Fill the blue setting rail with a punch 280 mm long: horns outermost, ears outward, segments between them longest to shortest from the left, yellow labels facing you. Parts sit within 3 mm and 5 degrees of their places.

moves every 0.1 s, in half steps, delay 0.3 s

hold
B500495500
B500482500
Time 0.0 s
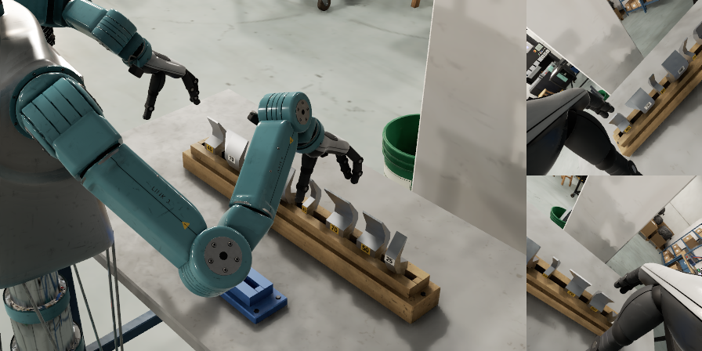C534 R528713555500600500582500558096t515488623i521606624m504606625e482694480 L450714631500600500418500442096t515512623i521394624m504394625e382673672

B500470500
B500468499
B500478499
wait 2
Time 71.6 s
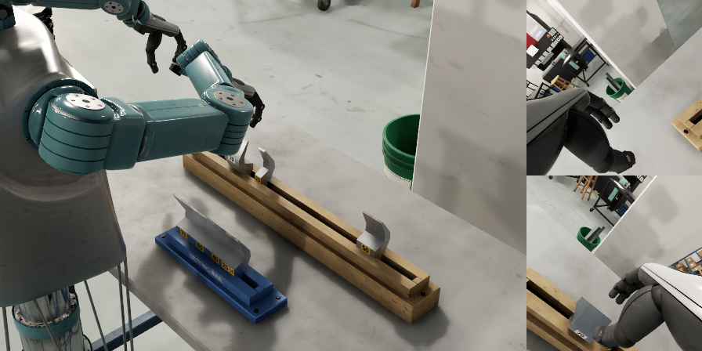C534 R485729637500600500577500564050t516515624i522579625m504580625e482675549 L442715683500600500425500434050t515486624i521421625m504421625e350662667

R494548496t500504500i500495500m500495500
R492550492t500504500i500495500m500495500
R490546491i500495500m500495500
R492540492t500504500i500495500m500495500
R493530494t500504500i500495500m500495500
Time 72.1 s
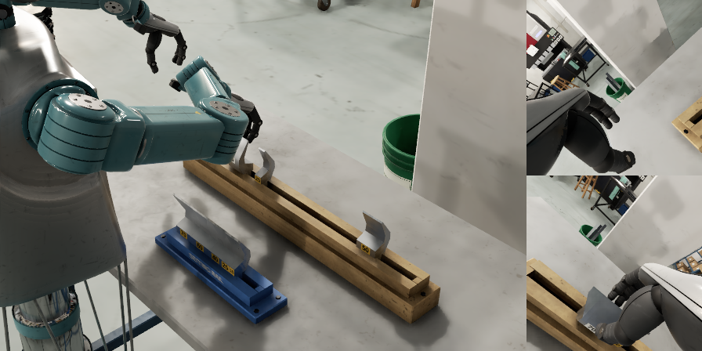C534 R484740636500600500577500564038t515520624i522573625m504573625e480680549 L442715683500600500425500433050t515486624i521421625m504421625e350662667

R497516497t500504500i500495500m500495500
Rt500504500i500495500m500495500
Rt500504500i500495500m500495500
Rt500504500i500495500m500495500
Rt500504500i500495500m500499500
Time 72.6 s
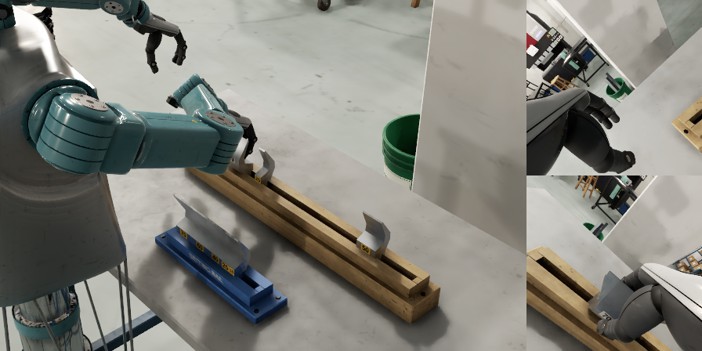C534 R482748635500600500577500564024t515525624i522565625m504565625e477685548 L442715683500600500425500434050t515486624i521421625m504421625e350662667

Rt500504500i499500500m500501500
Rt500505500
Rt500505500
Rt500505500
Rt500505499i500494499m500497499
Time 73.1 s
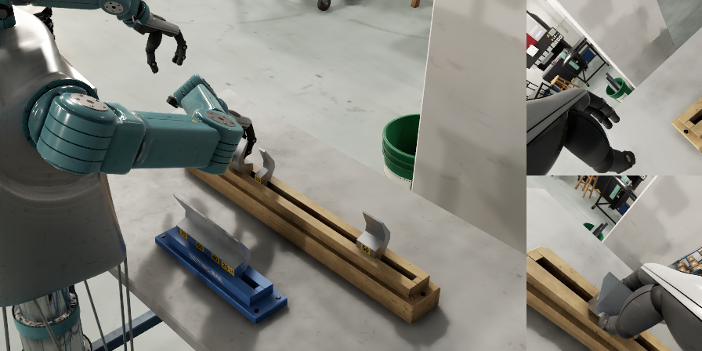C534 R482748635500600500577500564015t515531624i521561626m504563626e477685548 L442715683500600500425500434050t515486624i521421625m504421625e350662667

Rt501515495i500487496m500493498
Rt503524490i499481493m500490496
Rt503526488i499482492
Rt503527488i499481492m501490496
hold
hold
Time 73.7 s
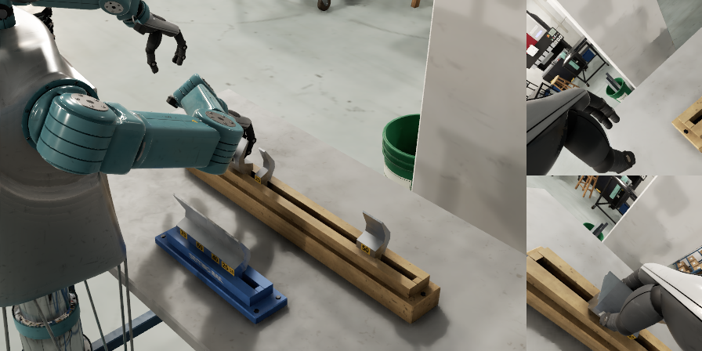C534 R482748635500600500577500564011t515535624i521560625m504561625e477685548 L442715683500600500425500434050t515486624i521421625m504421625e350662667

R500486500
R500472500
R500456500e517478499
R498448496e523474497
R491438484500488500500
R484438463500472500500
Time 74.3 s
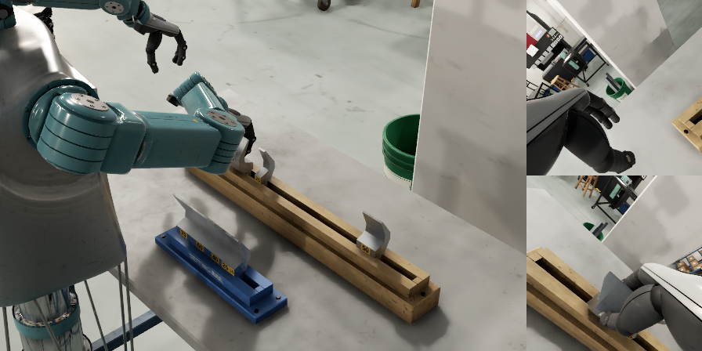C534 R482746635500600500577500564010t515535624i521560625m505561625e478684548 L442715683500600500425500434050t515486624i521421625m504421625e350662667

R475452437500448500500
R470468417500430500500e578486407
R472480412500420500500e573480400
R481486415500416500500e563472402
R496488419500416500500e554462406
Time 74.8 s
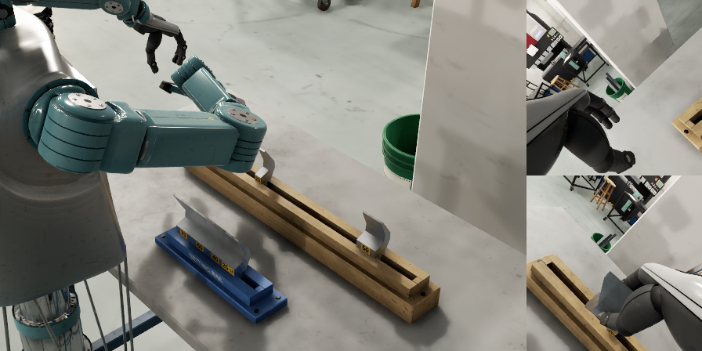C534 R479733627500600500563500578010t515535624i521560625m505561625e490679539 L442715683500600500425500434050t515486624i521421625m504421625e350662667

R511486424501418502500e544450419
R523482432501420502500e536442435
R529480440501424502500e526444452
R532480447501428502500e515466463
R534480451501430502500e507490469
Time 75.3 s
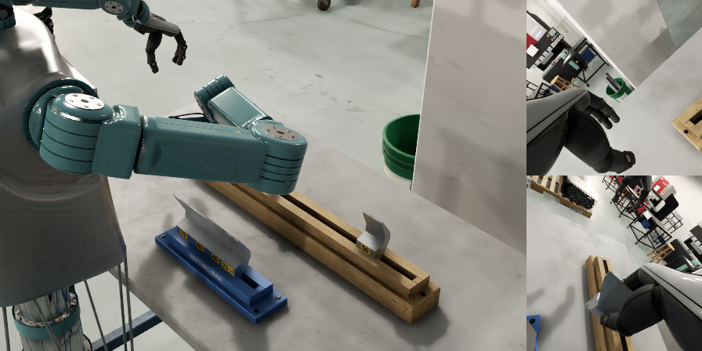C534 R476730605501600500493500600010t515535624i521559625m505561625e505671514 L442715683500600500425500434050t515486624i521421625m504421625e350662667

R535480449501426502500e501504478
R538478445501422502500e500504489
R539478442501418502500e500500504
R540478440501416502500e499496513
R542478439501416502500e500490520
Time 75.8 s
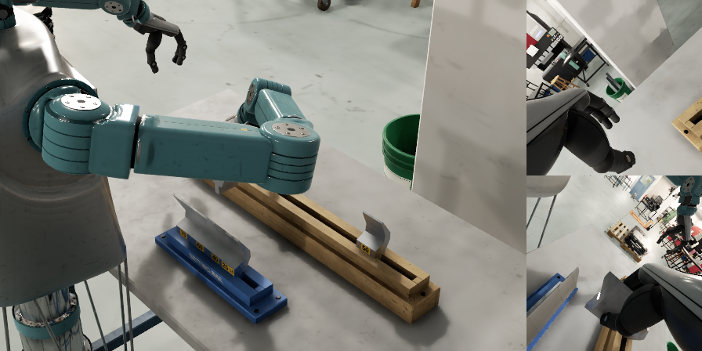C534 R484726590501600500433500574010t515535624i521559625m505561625e509665505 L442715683500600500425500434050t515486624i521421625m504421625e350662667

R543478436499418503500e500486522
R544480434498418501500e501476519
R546484429500416500500e503474512
R542498424500416500500e503484501
R532526417498418501500e502500488
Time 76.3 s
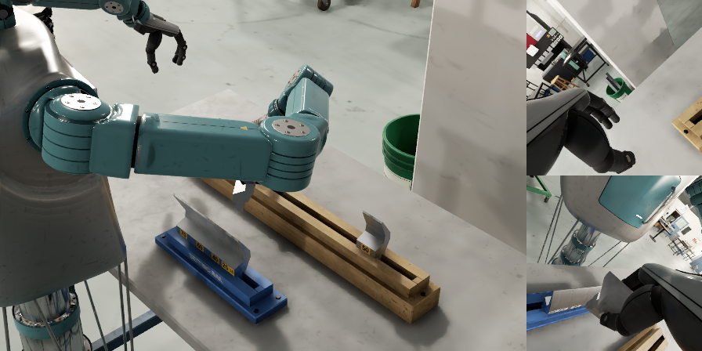C534 R495722574499600501400499508010t515535624i521559625m505561625e508664507 L442715683500600500425500434050t515486624i521421625m504421625e350663667

R515554428496434502500e499516487
R493576453498464501500e496530491
R478580479e493538499
R473570492e491536504
R475554497t504528488i499482493e492528508
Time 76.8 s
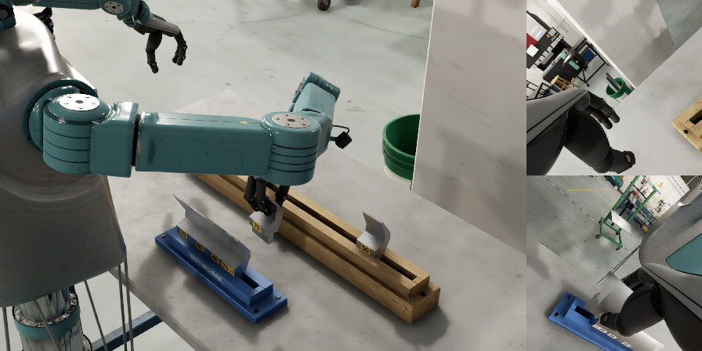C534 R503727554499600500419499441010t515535624i521559625m505561625e509662506 L442715683500600500425500434050t515486624i521421625m504421625e350662667

R482538499e494520507
R488524498e496514506
R496508500
hold
hold
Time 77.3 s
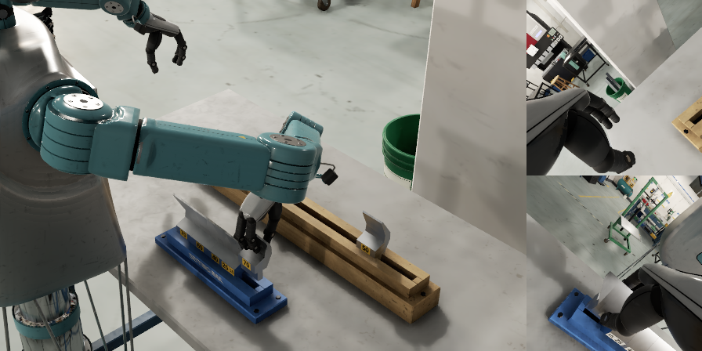C534 R498744551499600500422499437010t515535624i520560625m505560625e507671506 L442715683500600500425500433050t515486624i521421625m504421625e350662667

hold
hold
R500494500
R500494500498500501500
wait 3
R496496502500498500500
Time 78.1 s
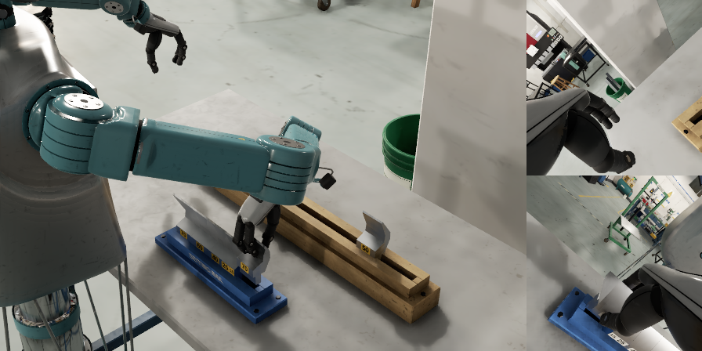C534 R497746551499600499422499437010t515534624i519560625m505560625e506671507 L442715683500600500425500434050t515486624i521421625m504421625e350662667

R494498502498496501500
R493500505498496501500
R493502505498496501500
R495504504
R498506501
R500506500
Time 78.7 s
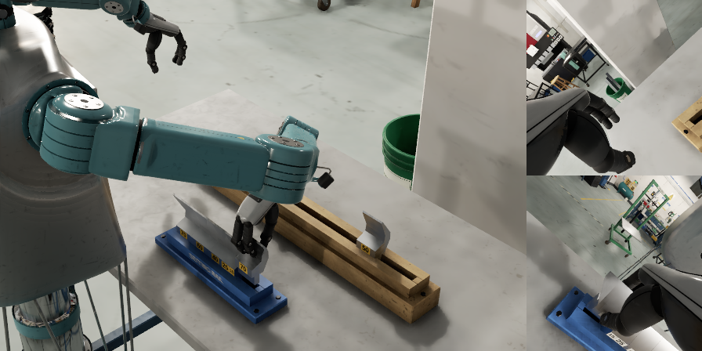C534 R496747552499600499424498435010t515534624i519560625m505560625e506672508 L442715683500600500425500434050t515486624i521421625m504421625e350662667

R500506500
R498506501
R498508501
R500508500
R499508498
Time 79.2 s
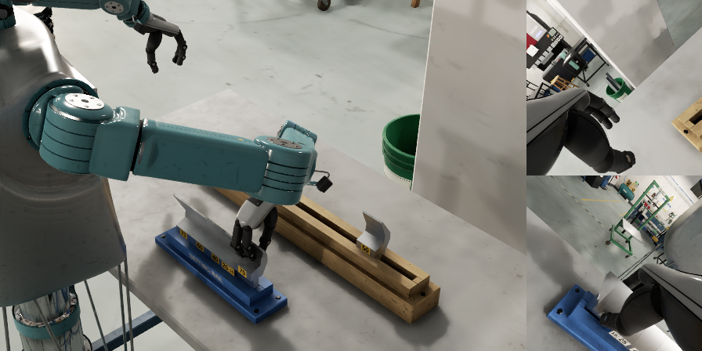C534 R496749552499600498424498435010t515534624i519560625m505560625e505673509 L442715683500600500425500434050t515486624i521421625m504421625e350662667

R499506498
R500506500
R500506500
R500506500
R499504498
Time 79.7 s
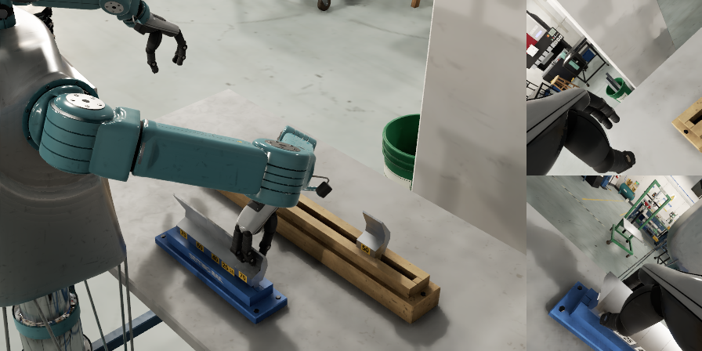C534 R496752552499600498424498435010t515534624i519559625m505560625e505675510 L442715683500600500425500434050t515486624i521421625m504421625e350662667

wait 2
R498496501t502523491i501485495m500494498
R498498501t501509497i501495498m500498499
Rt500499500i499500500m500501500
Rt500499500i499501500m500501500
Rt500499500i499502500m500502500
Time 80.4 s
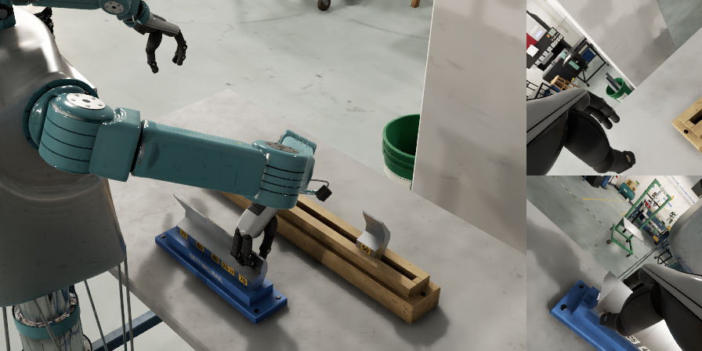C534 R496754552499600498424498435010t515534624i520559625m505560625e504676510 L442715683500600500425500434050t515486624i521421625m504421625e350662667

Rt500499500i500502500m500502500
Rt500495500i500505500m500505500
Rt500489500i500510500m500510500
Rt500486500i501515500m500514500
R500498500t500484500i501517500m500517500
R498486496t500487500i501513500
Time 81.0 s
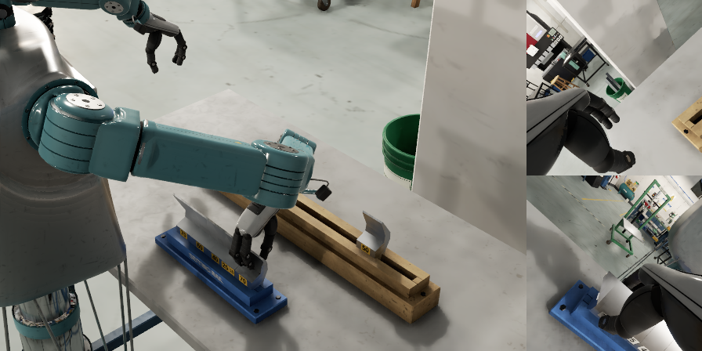C534 R496754552499600498424498435021t515529625i519565625m505565625e504676511 L442715683500600500425500434050t515486624i521421625m504421625e350662667

R495470493i501507500
R492458490
R489446489e515468479
R492428490e517458478
R502412488
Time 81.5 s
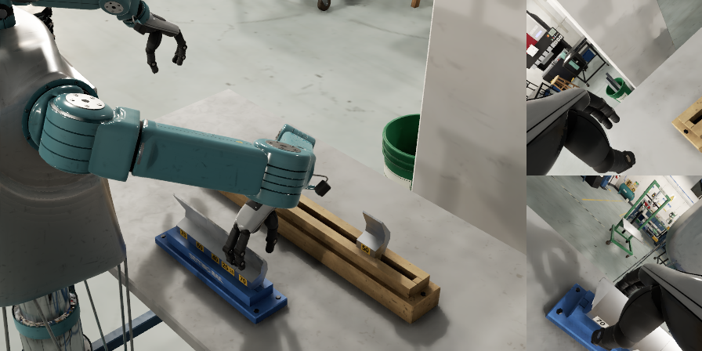C534 R495750552499600498424498435059t515510625i521584626m505584625e505675509 L442715683500600500425500434050t515486624i521421625m504421625e350662667

R523414477
R544428464
R552446459
R549460462
R539472468
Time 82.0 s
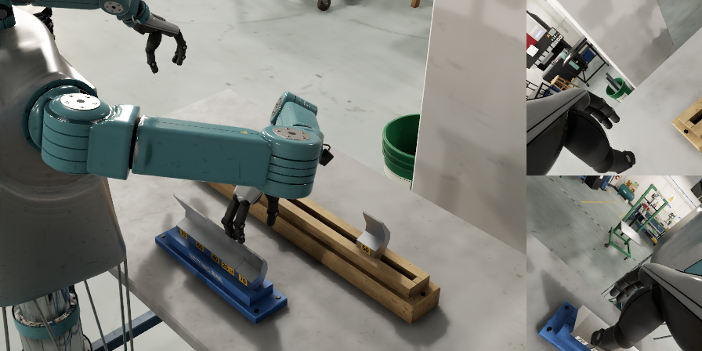C534 R497730547499600499424498435060t515509625i521584626m505584625e509664501 L442715683500600500425500434050t515486624i521421625m504421625e350662667

R529480477
R515490489
R505498496
hold
R500500500
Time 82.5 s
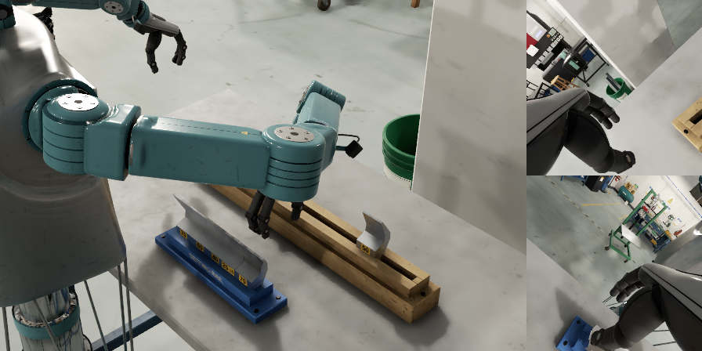C534 R507721539498600498424498435060t515509625i521584626m505584625e510659493 L442715683500600500425500434050t515486624i521421625m504421625e350662667

hold
hold
hold
hold
hold
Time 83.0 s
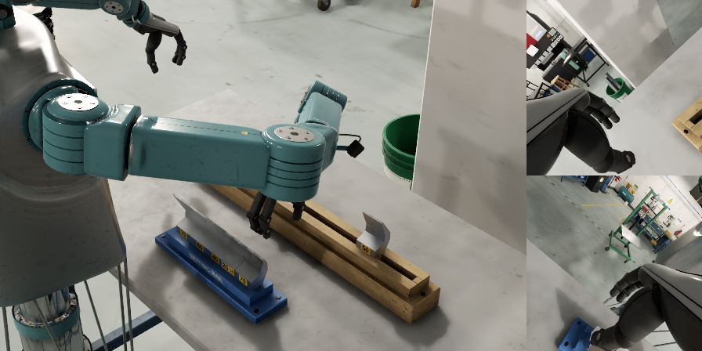C534 R507721538499600498424498435060t515509625i521584626m505584625e510659492 L442715683500600500425500433050t515486624i521421625m504421625e350662667

hold
hold
hold
hold
hold
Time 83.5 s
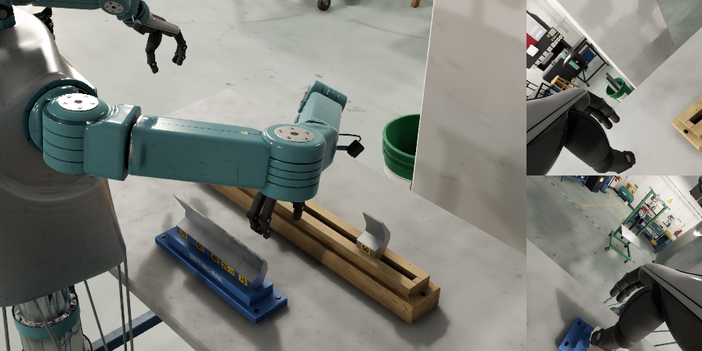C534 R507721538499600498424498435060t515509625i521584626m505584625e510659493 L442715683500600500425500434050t515486624i521421625m504421625e350662667

done
